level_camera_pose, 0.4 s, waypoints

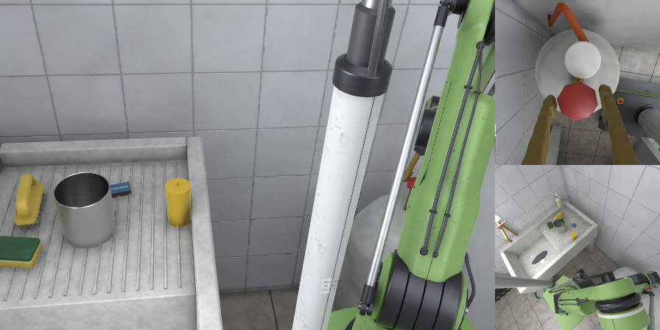R 547 940 1123, 1 100 0, 48 0 -88, 73. Camera 1714, 3 62 78, 100 -5 0
R637735531501600500548500412073

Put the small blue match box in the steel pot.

R637732531501600500548500412073
